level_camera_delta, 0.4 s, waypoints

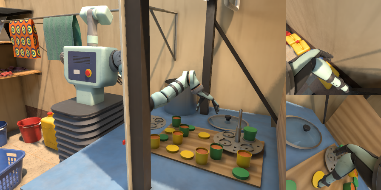R 335 395 1011, 1 100 -1, 95 -2 -31, 81, tips 13 -11 103, 18 89 104, 4 90 105. L -168 369 1624, 71 70 9, 45 -36 -82, 81, tips 13 10 103, 18 -89 104, 3 -90 105. Base. Camera 1298, -1 29 96, 100 2 0

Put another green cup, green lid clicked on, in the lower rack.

R432529549501471502500t500501500i500500500m500500500 L500500500t500500500
